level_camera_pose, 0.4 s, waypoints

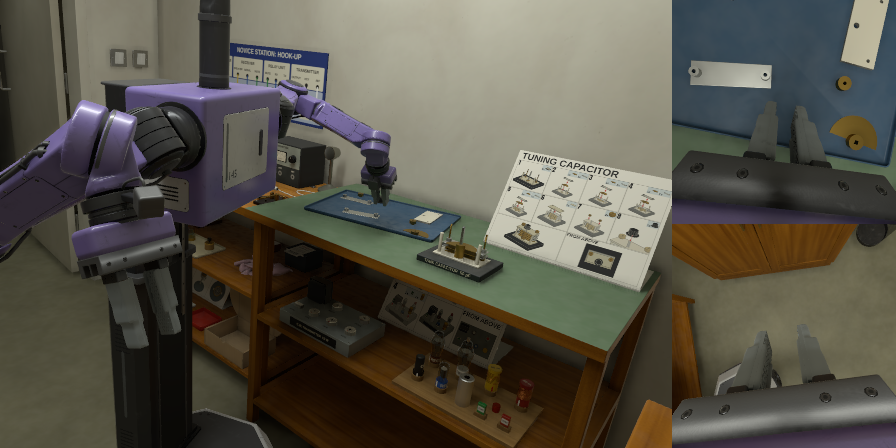R -174 311 498, 33 91 -26, -60 -1 -80, 31. L 177 429 1515, 21 87 45, 90 0 -43, 19. Base. Camera 511, 3 32 95, 100 -9 0
R457578374533591474440499420031 L544607629521587545590500457019 B500500500

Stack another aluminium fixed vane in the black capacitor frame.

L544608646516587547595500468027
